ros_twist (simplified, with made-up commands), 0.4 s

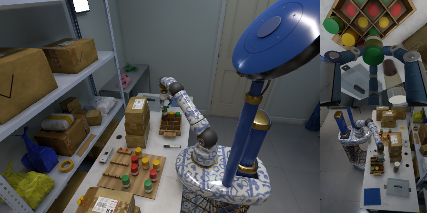R 402 -476 190, 0 0 -100, 94 35 0, 37, tips 0 -27 146, 23 13 146, -23 13 146. Base. Camera 145 749 1041, 20 -81 -56, -98 -21 -3

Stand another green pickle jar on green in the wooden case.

twist: {linear: {x: -0.001, y: -0.001, z: -0.027}, angular: {x: 0.00, y: 0.00, z: 0.00}}
gripper: {position: 0.022}
thumb: {thumb_x: 0.000, thumb_y: 0.000, thumb_z: 0.000}
index: {index_x: 0.000, index_y: 0.000, index_z: 0.000}
middle: {middle_x: 0.000, middle_y: 0.000, middle_z: 0.000}
cmd_vel: {linear: {x: 0.000, y: 0.000}, angular: {z: 0.000}}
